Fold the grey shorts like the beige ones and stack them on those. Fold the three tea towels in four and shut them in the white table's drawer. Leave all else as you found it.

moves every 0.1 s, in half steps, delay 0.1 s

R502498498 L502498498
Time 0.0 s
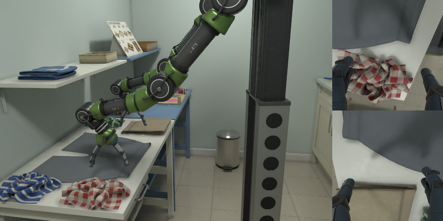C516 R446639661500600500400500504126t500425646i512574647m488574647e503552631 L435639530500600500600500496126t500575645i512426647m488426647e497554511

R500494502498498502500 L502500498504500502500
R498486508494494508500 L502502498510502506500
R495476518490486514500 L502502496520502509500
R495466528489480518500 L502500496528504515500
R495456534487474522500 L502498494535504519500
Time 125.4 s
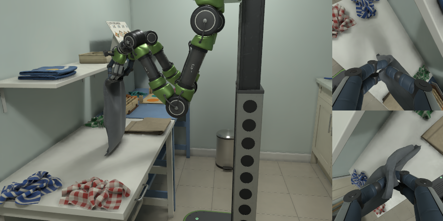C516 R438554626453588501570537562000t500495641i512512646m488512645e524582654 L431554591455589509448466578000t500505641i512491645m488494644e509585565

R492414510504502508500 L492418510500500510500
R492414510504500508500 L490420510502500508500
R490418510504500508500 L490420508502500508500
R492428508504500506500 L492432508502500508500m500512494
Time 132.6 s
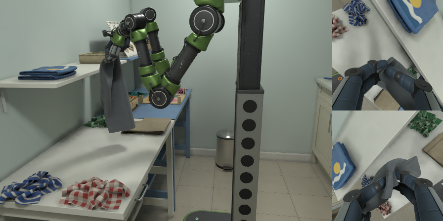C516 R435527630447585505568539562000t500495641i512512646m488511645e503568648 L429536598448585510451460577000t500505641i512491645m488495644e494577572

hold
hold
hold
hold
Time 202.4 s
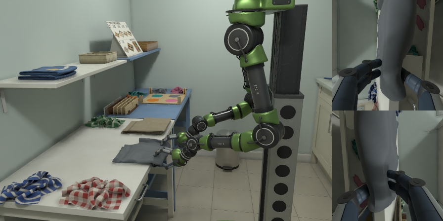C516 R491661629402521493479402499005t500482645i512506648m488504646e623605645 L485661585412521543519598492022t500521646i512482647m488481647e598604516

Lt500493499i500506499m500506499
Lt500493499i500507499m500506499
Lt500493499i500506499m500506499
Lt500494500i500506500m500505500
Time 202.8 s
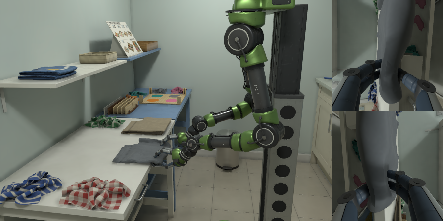C516 R491661629402521493479402499005t500482645i512506648m488504646e623605645 L485661585412521543519598492011t500515646i512487647m488486647e598604516

Lt500499500i500506500m500505500
Li500507499m500506499
Li500508499m500507499
Li500508499m500507500
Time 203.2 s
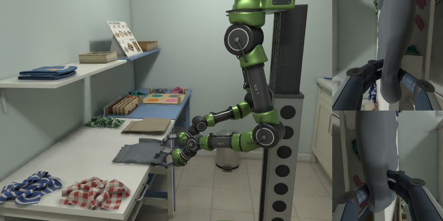C516 R491661629402521493479402499005t500482645i512506648m488504646e623605645 L485661585412521543519598492009t500517647i512491648m488490647e598604516

Li500508499
Li500508499m500508499
Lt500495498i500505498m500505498
Lt500484494i500512494m500511495
Lt500474488i500519489m500518490
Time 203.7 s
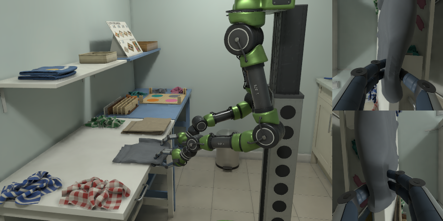C516 R491661629402521493479402499005t500482645i512506648m488504646e623605645 L486661585412521543519598492007t500518647i512494649m488493648e598604516

Lt500469483i500524486m500523487
Lt500471484
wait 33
R500488502502500498500 L500488500498500500500
R500474502502500496500 L502474498498502498500
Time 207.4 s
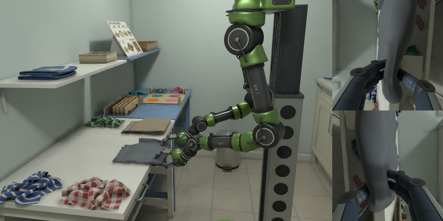C516 R491661629402521493479402499005t500482645i512506648m488504646e623605645 L485661585412520543519598492004t500515646i512495648m488494647e598604516

R500454500502500494500 L502454498496502496500
R502440500502500494500 L500440498496500494500t500472485i500523487
R502430500502500494500 L498430500496500494500
R500428500502500494500 L498426500496500494500
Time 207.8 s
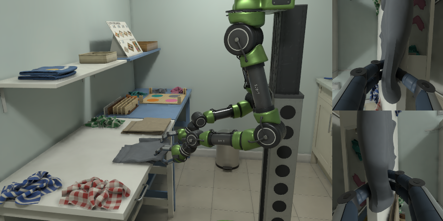C516 R491654629403524493476403498005t500482645i512505647m488504647e624604646 L485654585413523543521597490003t500515646i512495648m488494647e599604515

R492430500500500494500 L492426500496500494500
R486430502500500494500 L486428502496500494500
R482432505500502494500 L480430505496500494500
R480432505502500494500 L478430505496500494500
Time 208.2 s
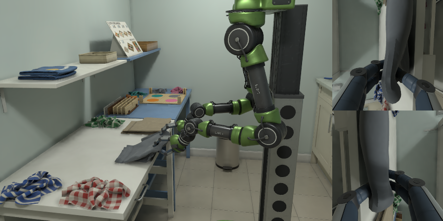C516 R490642629404528493472404498005t500482645i512505647m488504647e623604645 L484642585414528542525596487003t500515646i512495648m488494647e598604516

R480432505502500494500 L478430505498500494500
R480432505502500494500 L478428505498500494500
R480432505500500492500 L478428505498500494500
R480432505500500494500 L478428505496500494500
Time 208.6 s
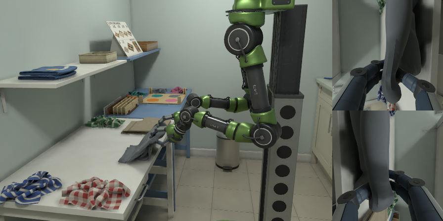C516 R486631630405532494468405497005t500482645i512505647m488504646e618606644 L480630586415532542528595486003t500515646i512495648m488494647e594606520

R474434505500500494500 L472432505
R468438505502500494500 L466436507496500496500
R462442507 L460440507498500496500
R460442507502500496500 L458440507498500496500
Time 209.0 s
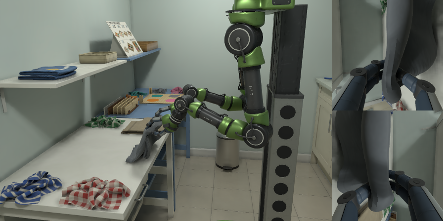C516 R482620631407536494465407497005t500482645i512505647m488504646e608608642 L475619587416535541531594484003t500515646i512495648m488494647e586608525

R460444509500500496500 L458440507498500496500m500522488
R460442509500500494500 L458440509498500496500
R460442509 L458440509498500496500
R460442507502500494500 L458442509498500496500
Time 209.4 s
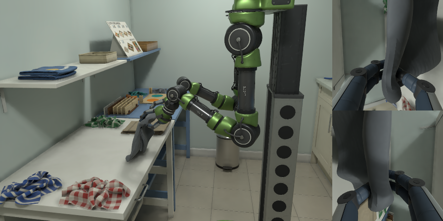C516 R474611632408538494462408497005t500482645i512505647m488504646e596609641 L467609589417538541534593483003t500515646i512495647m488494647e575609532

R458444507 L456444507498500496500
R456446509500500496500 L454446507498500496500
R452452509500500496500 L450450509498500496500
R448456510 L446454512498500496500
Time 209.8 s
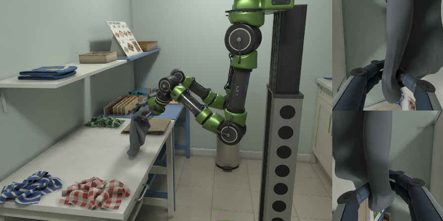C516 R467602634409541494459409497005t500482645i512505647m488504646e582608640 L459600590418540541536591482003t500515646i512495647m488494647e562608538

R446458510500500496500i500478488 L444456512
R446458512 L442458512498500498500
R446458512 L442458512498500498500
R446460512502500498500 L444458512498500498500
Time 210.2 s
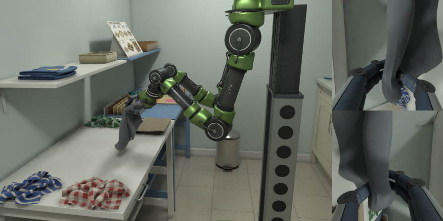C516 R457595635410543494457410497005t500482645i512505647m488504646e569605640 L449593592419542540538591481003t500515646i512495647m488494647e549605544

R454466509 L454464509
R466472507502500498500 L464472507498500498500
R482482505 L480484503
L492490500
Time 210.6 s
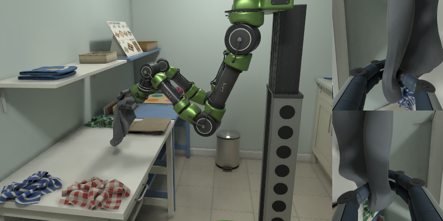C516 R449590637410544494456410496005t500482645i512505647m488503646e560602640 L441588594420544540539590480003t500515646i512495647m488494647e540601548

hold
hold
hold
hold
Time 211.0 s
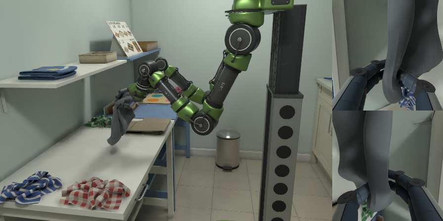C516 R449589637410544494456410496005t500482645i512505647m488503646e560602640 L441587594420544540539590480003t500515646i512495647m488494647e540601548

hold
hold
hold
hold
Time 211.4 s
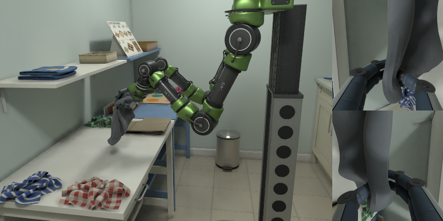C516 R449589637410544494456410496005t500482645i512505647m488503646e560602640 L441587594420544540539590480003t500515646i512495647m488494647e540601548

R504498500
B501495500
B503487500
B505476500
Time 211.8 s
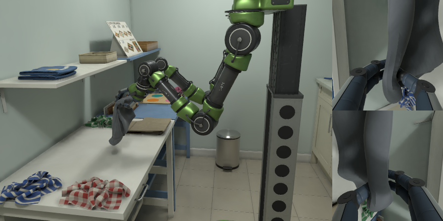C516 R449589638410544494456410496005t500482645i512505647m488503646e560602643 L441587594420544540539590480003t500515646i512495647m488494647e540601550

B506467500
R504500510498500500500 B508458499
B510451499
R504498502 B511445499
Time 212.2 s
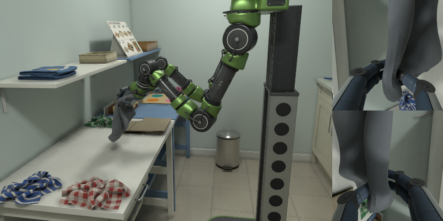C516 R449589654410544495456410497005t500482645i512505647m488503646e560602660 L441587611420544540539590480003t500515646i512495647m488494647e540601568

B511440500
B512436500
B513433500
B514432499
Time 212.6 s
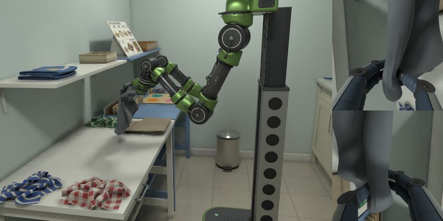C516 R449589681410544494456410497005t500482645i512505647m488503646e560602688 L441587638420544540539590480003t500515646i512495647m488494647e540601595

B513433499
B513435499
B512438499
B512442499
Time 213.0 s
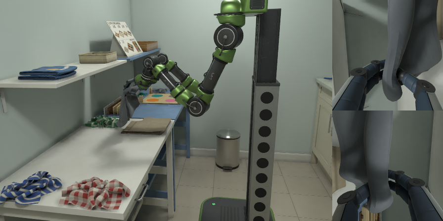C516 R449590711410544494456410497005t500482645i512505647m488503646e560602717 L441587668420544540539590479003t500515646i512495647m488494647e540601624

B510448500
B509455500
B507463500
B505472499
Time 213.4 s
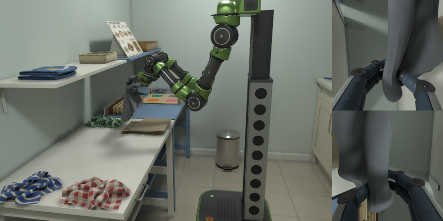C516 R450590734410544495456410497005t500482645i512505647m488503646e560602737 L441587691420544540539590479003t500515646i512495647m488494647e540601645

B503482500
B502491500
hold
hold
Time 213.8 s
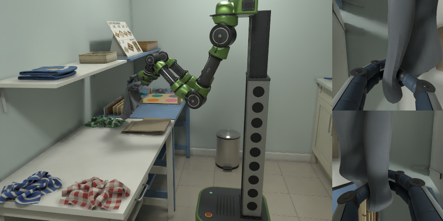C516 R450590741410544495456410497005t500482645i512505647m488503646e560602743 L441587697420544540539590479003t500515646i512495647m488494647e540601650

hold
hold
hold
hold
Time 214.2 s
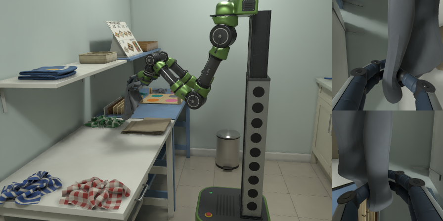C516 R450590740410544495456410497005t500482645i512505647m488503646e560602743 L441587697420544540539590480003t500515646i512495647m488494647e540601650

hold
hold
hold
hold
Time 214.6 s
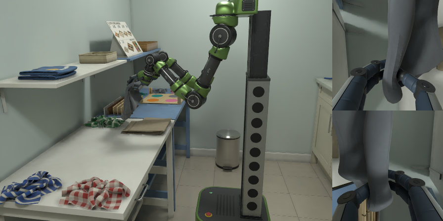C516 R450590740410544495456410497005t500482645i512505647m488503646e560602743 L441587697420544540539590480003t500515646i512495647m488494647e540601650

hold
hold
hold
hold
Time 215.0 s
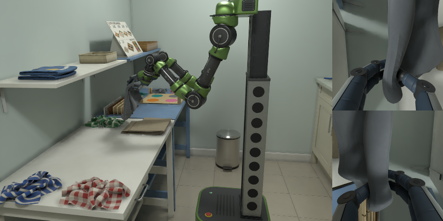C516 R450590740410544495456410497005t500482645i512505647m488503646e560602743 L441587697420544540539590480003t500515646i512495647m488494647e540601650

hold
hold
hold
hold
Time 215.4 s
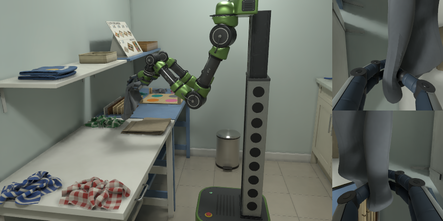C516 R450590740410544495456410497005t500482645i512505647m488503646e560602743 L441587697420544540539590480003t500515646i512495647m488494647e540601650

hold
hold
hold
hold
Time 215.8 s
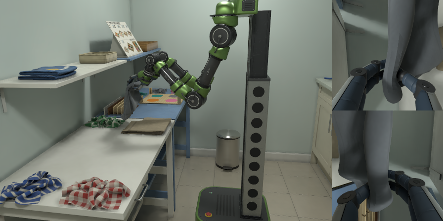C516 R450590740410544495456410497005t500482645i512505647m488503646e560602743 L441587697420544540539590480003t500515646i512495647m488494647e540601650

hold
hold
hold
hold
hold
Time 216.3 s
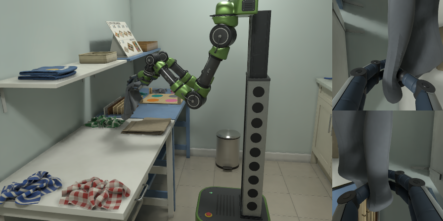C516 R450590740410544495456410497005t500482645i512505647m488503646e560602743 L441587697420544540539590480003t500515646i512495647m488494647e540601650

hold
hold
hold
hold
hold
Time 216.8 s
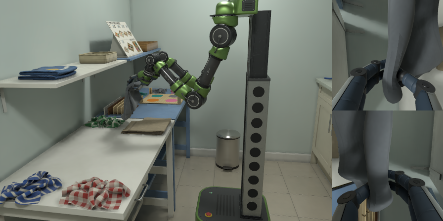C516 R450590740410544495456410497005t500482645i512505647m488503646e560602743 L441587697420544540539590480003t500515646i512495647m488494647e540601650

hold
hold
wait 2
R502506498 L502506498
R500516498500500498500 L500514498498500498500
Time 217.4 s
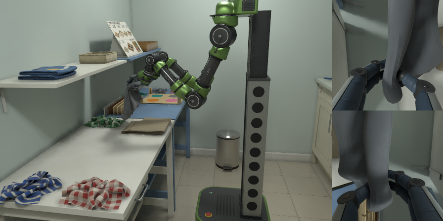C516 R450590740410544495456410497005t500482645i512505647m488503646e560602743 L441587697420544540539590480003t500515646i512495647m488494647e540601650

R498528496500500496500 L498528496498498496500
R496536494500500494500 L498536496498498494500
R502542494500500492500 L504542494498498492500
R508544496500500492500 L510544496496500492500
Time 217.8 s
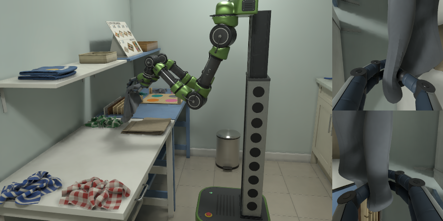C516 R449596739412547495453412497005t500482645i512505647m488503646e561602742 L440593696421547539542588479003t500515646i512495647m488494647e541602649

R516544496500498492500 L516546496496500492500
R518544497502498492500 L520544497496500492500
R520544495502500492500 L522544495496500492500
R522542495502500492500 L524542495496500492500
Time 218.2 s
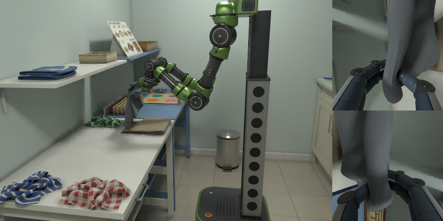C516 R451604739414551494449414497005t500482645i512505647m488503646e565604742 L443601696423552538546586477003t500515646i512495647m488494647e544603648

R526538495500500492500 L528542493
R530536495500500494500 L530538493498500496500
R532536493500500494500 L534538493498500496500
R534534493 L534536493498500496500
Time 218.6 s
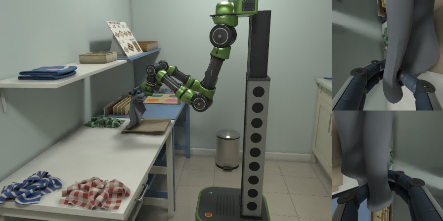C516 R455611738416554495446416497005t500482645i512505647m488503646e569605742 L447608695425554537549584476003t500515646i512495647m488494647e550605646

R534536493500500496500 L534536493498500496500
R532534493500500496500 L534536493498500496500
R532536493 L534536493498500496500
R532536493502500496500 L534536493498500496500
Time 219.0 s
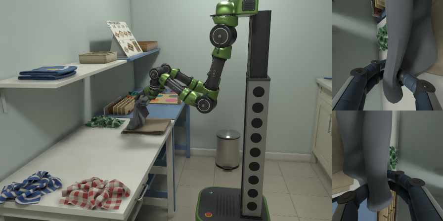C516 R461617737418556495444417497005t500482645i512505647m488503646e575607742 L453615694426557537551582475003t500515646i512495647m488494647e555607644

R534536493502500494500 L536536493498500496500
R534534493 L536536493498500496500
R536534493500500494500 L536536493496500496500
R534534493 L536536493496500496500
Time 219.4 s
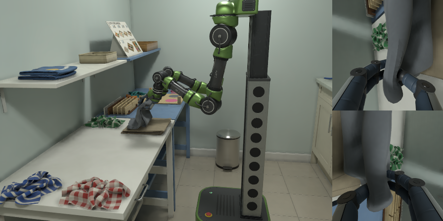C516 R466623736419559495441419497005t500482645i512504647m488503646e581608742 L459622693427559536553581474003t500515646i512495647m488494647e561608641

R534534493500500494500 L536534493498500494500
R534534493 L536536491498500494500
R534534493500500494500 L536534491
R534534493 L536536493498500496500
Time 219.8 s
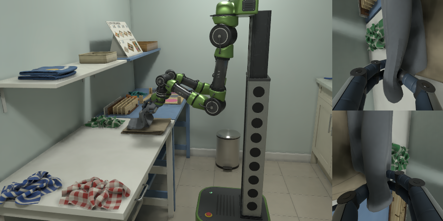C516 R472629734421561495439421497005t500482645i512504647m488503646e587608742 L464628691429561535555579473003t500515646i512495647m488495647e566608639

R534534493500500494500 L536536493498500496500
R534534493502500494500 L536536493498500494500
R534534493502498494500 L536536493
R534534493 L536536493496500494500
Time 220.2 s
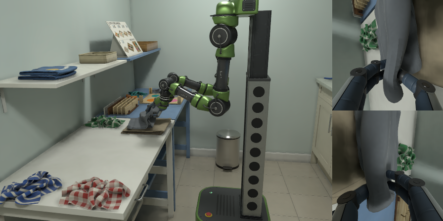C516 R477635733423564495437423496005t500482645i512504647m488503646e592609743 L470634690431563534557577472003t500515646i512495647m488495647e572609636

R534534493500500494500 L534536493
R534534493500500494500 L534536493496500496500
R532534493500500494500 L534536491498500496500
R532534493500500494500 L534538491498500494500
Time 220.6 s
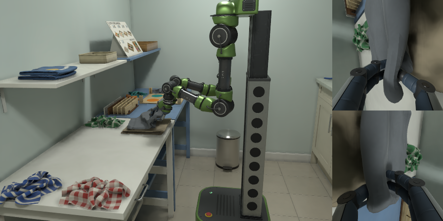C516 R483641732425566495434425496005t500481645i512504647m488503646e597609743 L476640689432566533559575471003t500515646i512495647m488495647e576609633

R530534493 L534538491
R530534495500500496500 L532538493498500496500
R526530495 L528534495
R520522497500500498500 L520526495498500498500
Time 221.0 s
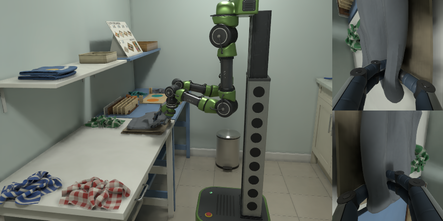C516 R487647731426567495433426496005t500481645i512504647m488503646e601609744 L481647688434567533560574470003t500516646i512495647m488495647e580608631

R512514498 L512516498
R506506498502500498500
hold
R502500500
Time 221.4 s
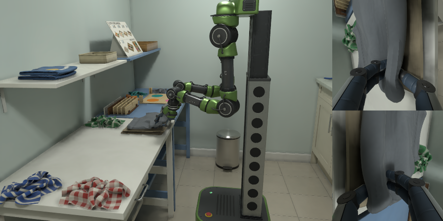C516 R489649731427568495432427496005t500481645i512504647m488503645e602609744 L482649688434568532561573470003t500516646i512495647m488495647e581608630

hold
L502500498
R500498500 L500498498
R498490500500500500500 L498490498
R494480500500500502500 L492480498500500500500
R488466500500500504500 L486466498502500502500
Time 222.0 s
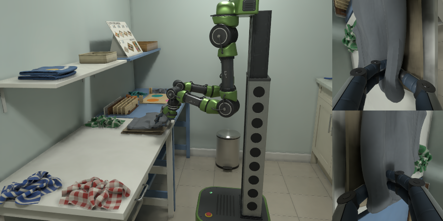C516 R488648731427568495432427496005t500481645i512504647m488503645e602609744 L482648688434568533561573470003t500516646i512496647m488495647e581608630

R484458500500500506500 L482456499502500504500
R478452503500500506500 L478450501502500504500
R476452505 L474450503502500504500
R474452507500500504500 L470450505502500504500
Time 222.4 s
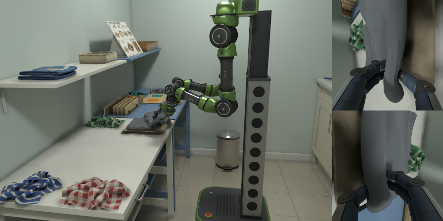C516 R485641731425566495434425496005t500481645i512504647m488503645e599609743 L478640688433566534559575471003t500516646i512496647m488495647e578609632

R472454507500500504500 L470450505502500504500
R472454505500500504500 L470450507
R472454505500500504500 L472452507500500504500
R478462505 L476460505
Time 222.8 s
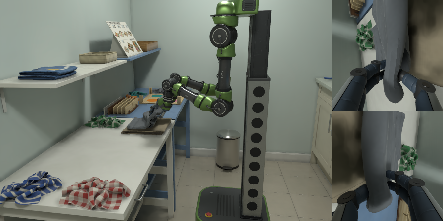C516 R480633732423564495436423496005t500481645i512504647m488503646e593609743 L473632689432565534558576471003t500515646i512496647m488495647e573609635

R482470505 L482470503
R492484502500498502500 L490480500500500502500
L496490500
R500496500
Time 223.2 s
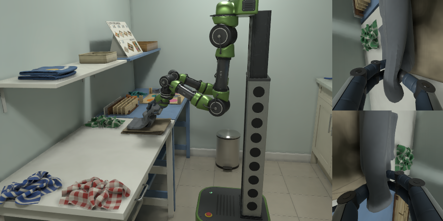C516 R477630733423563495437423496005t500481645i512504647m488503646e591609742 L470628689431564534557577471003t500515646i512496647m488495647e570609637

hold
hold
hold
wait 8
R498492500 L496490500
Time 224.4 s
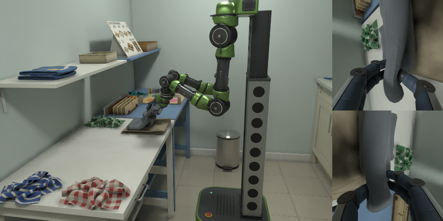C516 R477629733423563495437422496005t500481645i512504647m488503646e590609742 L470628689431564534557577472003t500515646i512496647m488495647e570609637

R492484502500500502500 L490482502502500502500
R484472504500502504500 L482470505502500504500
R478464505500502506500 L476462505502500506500
R474458505 L472456505502500506500
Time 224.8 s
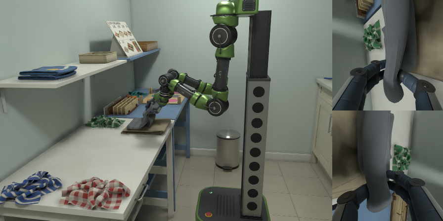C516 R475626733421562495438421496005t500481645i512504647m488503646e588608742 L467624690430562535556578472003t500515646i512496647m488495647e567609638

R472456505500500506500 L472456505502500506500
R472456507500500506500 L472454505504500506500
R474456507500500506500 L472454507504500506500
R474456507500500506500 L472454507502500506500
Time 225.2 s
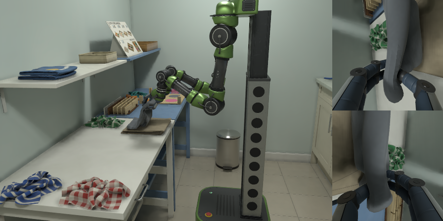C516 R469619735420559495441419496005t500481645i512504647m488503646e582608742 L462617691428559536553581474003t500515646i512495647m488495647e562608640

R474456505500500506500 L472454507502500506500
R472456505500500508500 L472454505502500506500
R472456505 L470454505502500506500
R472456507500500506500 L470454505502500506500
